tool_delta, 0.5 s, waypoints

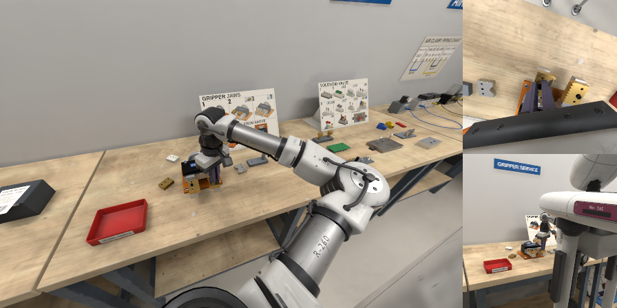R -60 414 391, 0 100 0, -66 0 -75, 9. Base. Camera 1385, 0 61 79, 100 0 0

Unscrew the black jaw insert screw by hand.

R499500500500500376497 B500500500
